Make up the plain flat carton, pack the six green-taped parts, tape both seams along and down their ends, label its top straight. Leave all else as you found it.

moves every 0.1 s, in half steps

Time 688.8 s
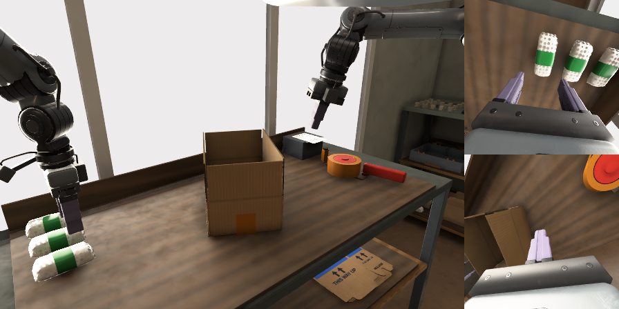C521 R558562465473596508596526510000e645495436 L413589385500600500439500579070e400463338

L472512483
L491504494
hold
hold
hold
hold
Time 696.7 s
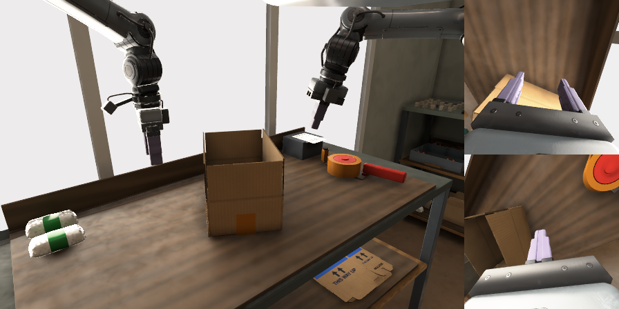C521 R558562465473596508596526510000e645495436 L447571427500600500461500592070e409463377

L393542446500486500500
L395542445499484501500
L395540445500484500500
L395540445500486500500
L395540445500486500500e490502453
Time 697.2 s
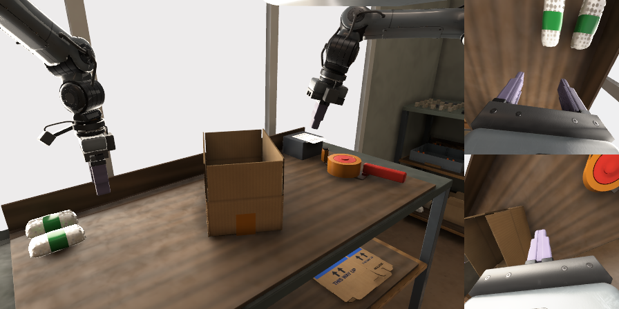C521 R558562465473596508596526510000e645495436 L417582412500600500449501586070e402465358

L399538449500486500500
L416532457501488501500
L442522468501492501500
L470512485
hold
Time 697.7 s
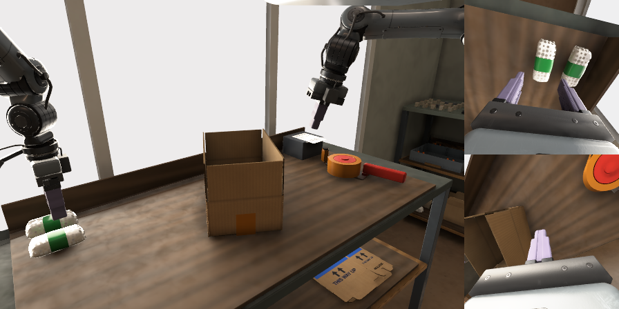C521 R558562465473596508596526510000e645495436 L398590402500600500441500581070e401466351

hold
hold
hold
hold
L500516500
L499536499
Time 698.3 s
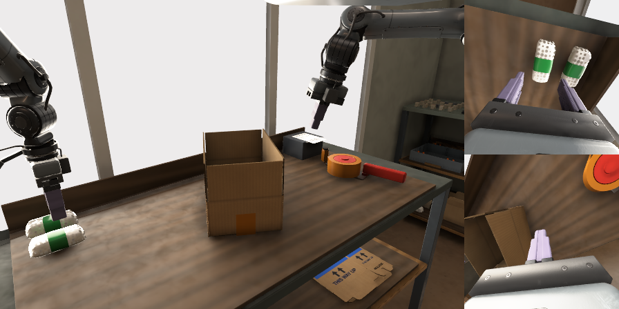C521 R558562465473596508596526510000e645495436 L398591402500600500441500581070e401467351

L500554497
L501562499
L501562499
L500554500500500500473
L500542500e513524524
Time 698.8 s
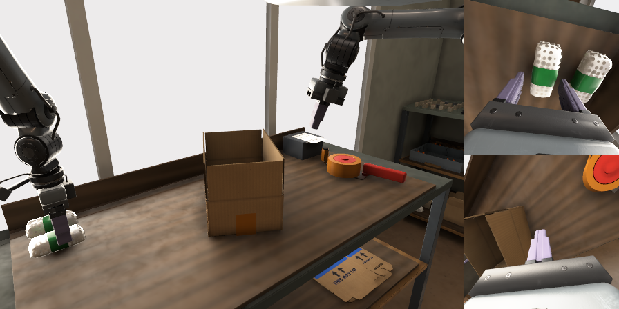C521 R558562465474596508596526510000e645495436 L398607401500600500441500581070e405476358

L500528500
L499514499
hold
L500500500
hold
L500500500500500500494
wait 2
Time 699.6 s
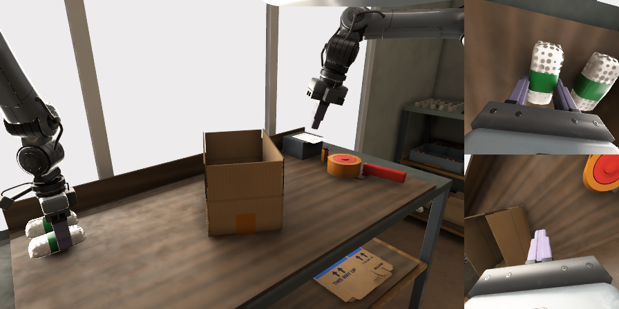C521 R558562465473596508596526510000e645495436 L398611401500600500441500581047e407479360

L500480500
L503456500
L513436504
L533424510500504500500
L565424513500510500500
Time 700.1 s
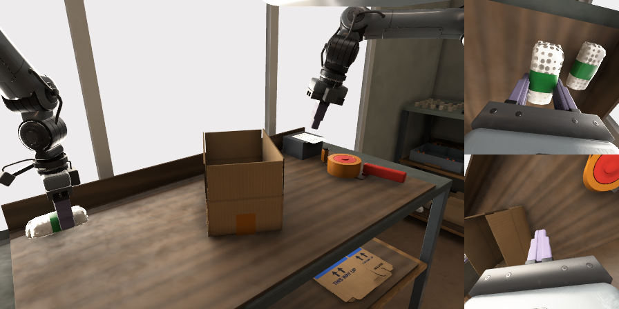C521 R558562465473596508596526510000e645495436 L403595403500600500443499582047e403470354

L594432519499512499500e491464494
L606436523499514499500
L609436526500516500500
L609436523500514500500
L609436523499514499500
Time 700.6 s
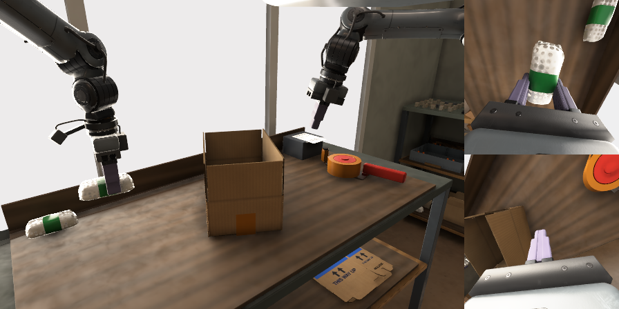C521 R558562465473596508596526510000e645495436 L432577409500600500454500589047e402464356

L609438523499516499500e510484552
L609438523500516500500e519482569
L609442523500514500500
L611448521499514499500
L615458523499516499500
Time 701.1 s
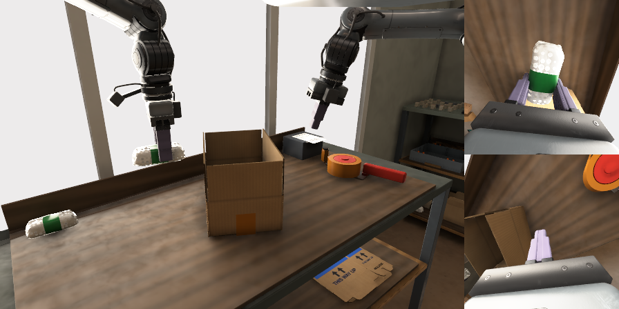C521 R558562465473596508596526510000e645495436 L463561415500600500468500595047e407460375

L618470526500516500500
L621482526500516500500e573502605
L625490527500516500500e593484614
L625496527500516500500e602486605
L621502526499516499500e601502585
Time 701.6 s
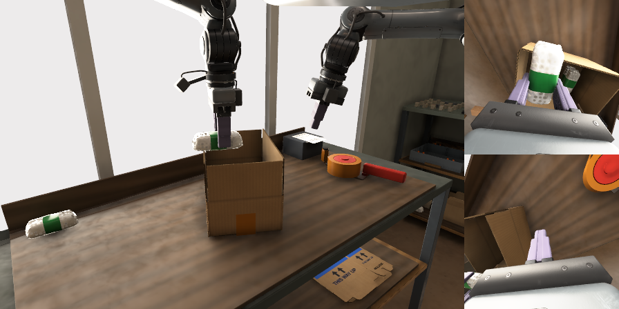C521 R558562466474596508596526510000e645495436 L497558422500600500483500599047e429459404

L603520520499514499500
L581542517500512500500
L545578508
L514606503501502499500
L500616500
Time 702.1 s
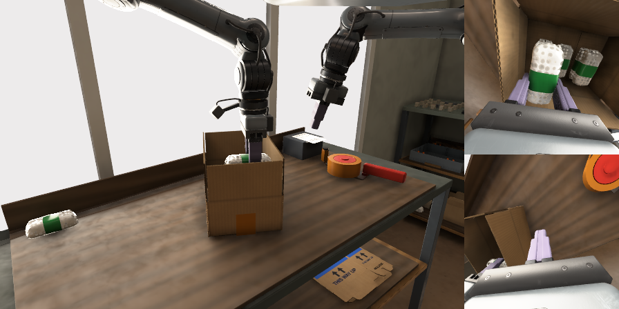C521 R558562465474596508596526510000e645495436 L512577425500600499490501600047e448471413

L497614500
L497598500
L496576499
L497550500
L499528499500500500510
